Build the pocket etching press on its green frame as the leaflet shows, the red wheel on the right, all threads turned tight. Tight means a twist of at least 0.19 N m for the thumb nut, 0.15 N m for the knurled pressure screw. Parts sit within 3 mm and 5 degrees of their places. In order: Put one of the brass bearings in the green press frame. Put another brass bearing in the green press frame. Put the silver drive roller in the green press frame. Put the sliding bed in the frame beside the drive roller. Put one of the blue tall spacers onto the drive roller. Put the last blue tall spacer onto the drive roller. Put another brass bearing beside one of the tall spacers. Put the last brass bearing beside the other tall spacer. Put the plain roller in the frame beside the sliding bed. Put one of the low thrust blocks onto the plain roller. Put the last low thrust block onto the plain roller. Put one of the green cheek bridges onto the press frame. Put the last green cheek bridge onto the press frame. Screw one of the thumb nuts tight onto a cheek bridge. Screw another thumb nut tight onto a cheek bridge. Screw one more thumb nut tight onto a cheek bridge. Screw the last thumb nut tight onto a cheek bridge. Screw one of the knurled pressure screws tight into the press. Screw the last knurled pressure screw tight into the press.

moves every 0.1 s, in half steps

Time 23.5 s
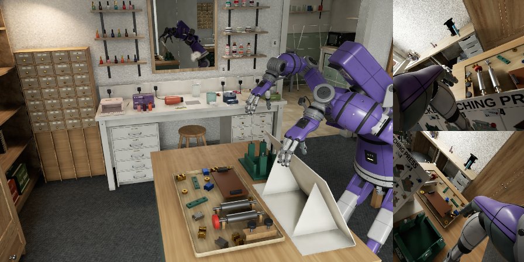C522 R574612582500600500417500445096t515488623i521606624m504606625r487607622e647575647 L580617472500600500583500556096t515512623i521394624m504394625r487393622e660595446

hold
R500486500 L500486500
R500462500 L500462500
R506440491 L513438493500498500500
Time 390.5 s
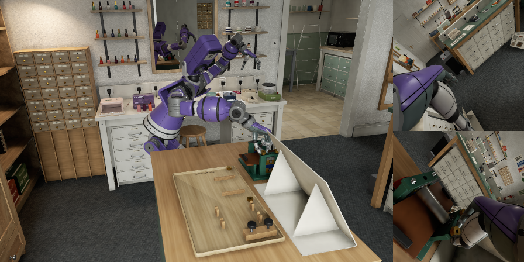C522 R572649547511593465595500531008t515530625i516563626m506543574r490540566e476605580 L593596770500600500400500496096t515512623i521394624m504394625r487393622e543601815

R500502502500502500500t505543477i508460476m500500497r500500497
R502500502500514500500m500500497r500500497
R502500502500528500500m500500497r500500497
R504500501500536500500m500500497r500500497
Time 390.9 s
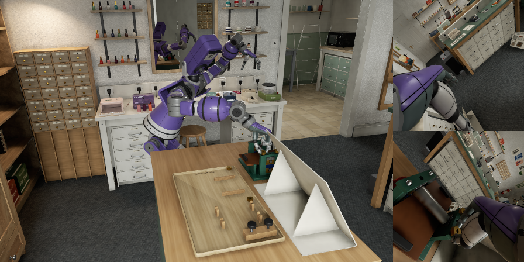C522 R572649547508593464598500520007t513531624i516562625m507544569r490540561e476605580 L593596770500600500400500496096t515512623i521394624m504394625r487393622e543601815

R504500499500538500500t508542477i508461477m500500497r500500497
R504500499498536500500
R502500500498536500500t511543477i507462478m500500497r500501497
R502498500500538500500
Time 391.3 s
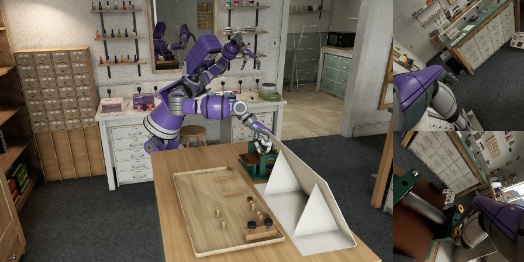C522 R573649548498593463600500493007t509530624i517561625m507544566r490541558e477603581 L593596770500600500400500496096t515512623i521394624m504394625r487393622e543601815

R502498498500536500500t514543477i507463479m500500497
R502498498500526500500m500501498r500501499
R502498498500518502500
R498500500500496500500
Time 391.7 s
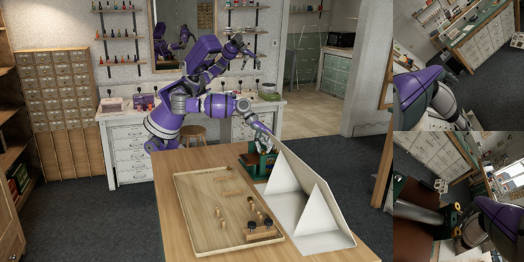C522 R573649547491593464596500474007t509530624i517560624m507545563r490542556e480602581 L593596770500600500400500496096t515512623i521394624m504394625r487393622e543601815

R498500500t516544476i507464479r500501500
hold
hold
hold
R500498500t511531488i504475489
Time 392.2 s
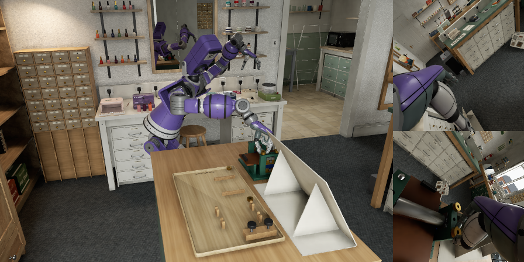C522 R573649548493593464598499479008t510530624i516560624m507545563r490543556e479603581 L593596770500600500400500496096t515512623i521394624m504394625r487393622e543601815

Rt503508498i501494498
R500496500t500499500i500501500
Rt500499500i500501500
Rt501499500i500502500
Rt501499500i500502500
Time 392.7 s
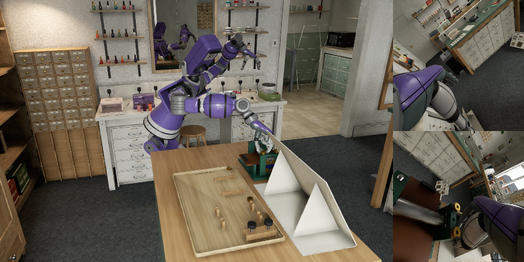C522 R573649548493593464598499478012t510527625i516563625m507545563r490543556e479603581 L593596770500600500400500496096t515512623i521394624m504394625r487393622e543601815

Rt502493499i500507500m500499503r500499502
Rt503494499i499508500m500500506r500499505
Rt504498500i499505501m500500506r500499505
R500496500i499500500m500500506r500499506
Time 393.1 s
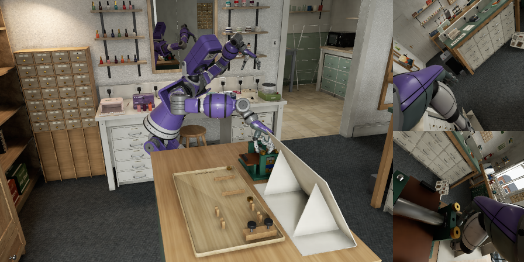C522 R573649547493593464598499478021t513522624i516571625m507544568r490542560e479603581 L593596770500600500400500496096t515512623i521394624m504394625r487393622e543601815

R500478500t501502500i499498500m500499505r500499505
R495460503502498498500t501502500
R466464513508486488500
R433482520514476479500m499500501
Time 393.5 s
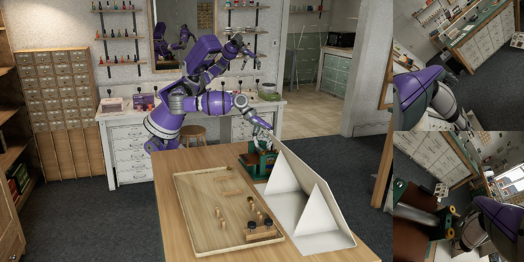C522 R571643549497594466598496482017t515524624i515570625m507543573r490541565e474603580 L593596770500600500400500496096t515512623i521394624m504394625r487393622e543601815

R413512524519470472500
R410538528522466469500
R410556528525466471500
R412560528525468472500r500500501
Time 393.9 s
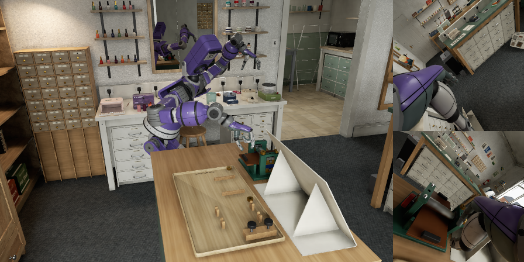C522 R553649555524596483597476503017t515524624i515570625m506543574r490541565e448618583 L593596770500600500400500496096t515512623i521394624m504394625r487393622e543601815

R417560525525468474500
R425556521524472479500
R444544515521478483500
R464530511514484489500e480518514
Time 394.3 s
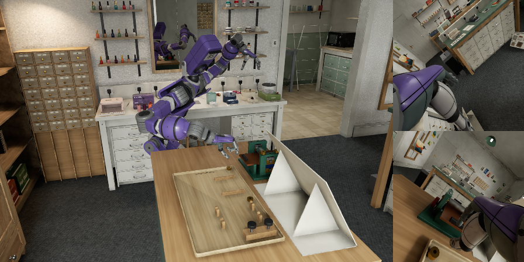C522 R538660561540591504590460517017t515524624i515569625m506543574r490541566e435627590 L593596770500600500400500496096t515512623i521394624m504394625r487393622e543601815

R481516506507492494500e489500506
Re498498500
hold
hold
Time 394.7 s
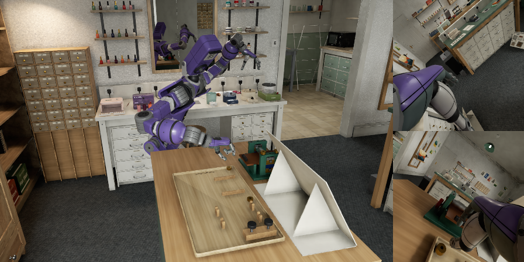C522 R536662562542590509588457519017t515524624i515569625m506543574r490541566e434628591 L593596770500600500400500496096t515512623i521394624m504394625r487393622e543601815

Ri500501500
Rt515505500i500509501m500500506r500499501
Rt540525492i501533498m499511532r499500518
Rt549545477i504557484m498553551r497523546
Rt534558461i507556475m498597528r494574546
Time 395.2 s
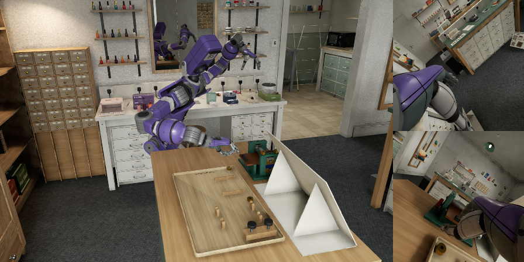C522 R536662562542590509588457519019t556547617i516605622m505557611r489542590e434628591 L593596770500600500400500496096t515512623i521394624m504394625r487393622e543601815

Rt500558456i509534479m500595492r493599511
Rt488536472i507513489r496576483
Rt490513492i504506494m501511492r499525487
Rt499497504i499494506m500494505r500502498
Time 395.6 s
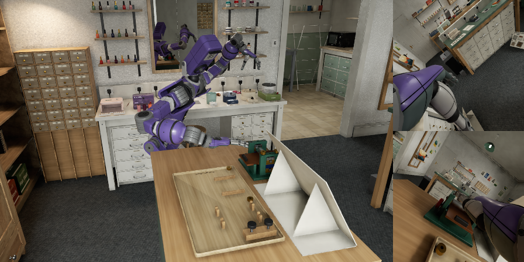C522 R536662562542590509588457519028t560602575i526640601m504650606r483639603e434628591 L593596770500600500400500496096t515512623i521394624m504394625r487393622e543601815

Rt497486510i492463524m499455520r501478513
Rt488473513i491429527m500412501r504429510
Rt476462507i495425514m502410464r507408474
Rt468459495i500447500m502447454r506434448
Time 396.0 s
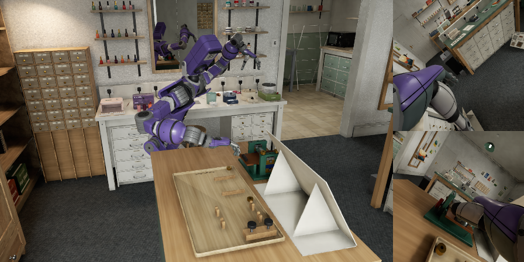C522 R536662562542590509588457519000t546576589i516573629m504558608r487563611e434628591 L593596770500600500400500496096t515512623i521394624m504394625r487393622e543601815

Rt477472493i501476496
Rt487483496i500491498m501497491
Rt494495497m500499494r500500496
Rt498498498i500496499m500500495
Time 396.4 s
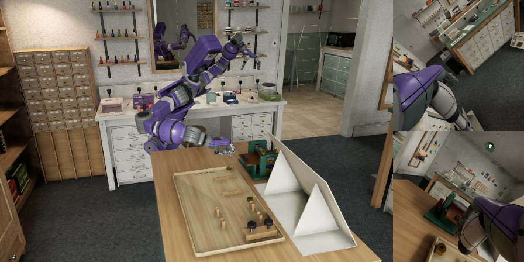C522 R536662562542590509588457519000t523546582i517550625m506543578r490540567e434628591 L593596770500600500400500496096t515512623i521394624m504394625r487393622e543601815

R500506500t498499499i500498499
R500512500t499499499
R500510500
hold
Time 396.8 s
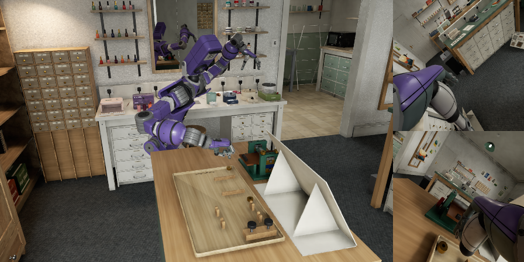C522 R536664562542590509588457519000t521544580i517548624m506544575r490540567e434628591 L593596770500600500400500496096t515512623i521394624m504394625r487393622e543601815

hold
R500518500
R500538500
R500544500e504496497
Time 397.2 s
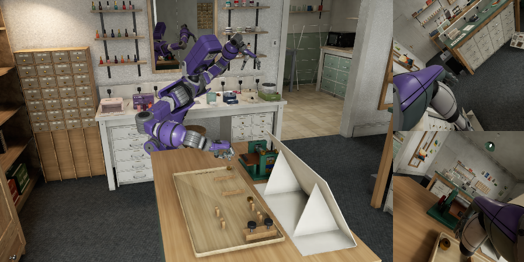C522 R536668562542590509588457519000t521544580i517548624m506544575r490540567e434628591 L593596770500600500400500496096t515512623i521394624m504394625r487393622e543601815

R500540500e504494497
R498532500e505502497
R498522500e502504500
R498510500e496502503
